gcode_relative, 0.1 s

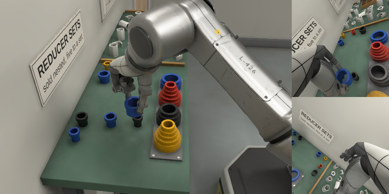R 558 -44 314, 0 0 -100, 100 0 0, 104, tips 9 -10 133, 25 112 135, 7 113 135, -11 113 131. L 668 268 95, 0 1 -100, -57 82 0, 25, tips 14 -22 134, 17 -78 135, 7 -49 68, -11 -47 60. Camera 631 741 469, 2 -79 -61, -100 -2 0

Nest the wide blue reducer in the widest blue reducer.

T2 G91 G1 X-11.7 Y-21.1 Z6.2 A0.0 B0.0 C0.0 S9.7
T2 M100 (index) 0.3 1.0 -0.2
